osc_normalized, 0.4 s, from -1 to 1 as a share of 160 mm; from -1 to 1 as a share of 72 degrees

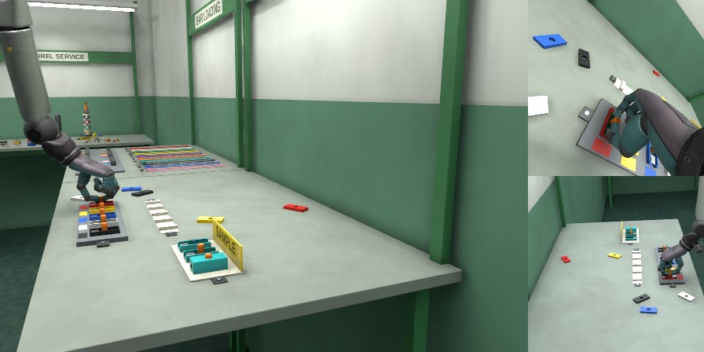R 273 424 19, 6 1 -100, 90 42 6, 2, tips 18 34 106, 19 56 108, 6 45 63, -10 43 56, -22 42 51. Base. Camera 759 -671 302, -5 98 -19, 100 5 -1

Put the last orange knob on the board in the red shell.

[-0.014, -0.024, 0.077, 0.012, 0.009, -0.001, 0.81, 0.000, -0.034, -0.004, -0.003, 0.031, 0.001, 0.000, 0.000, 0.000, 0.000, 0.000, 0.000, 0.000, 0.000, 0.000, 0.000, 0.000, 0.000]
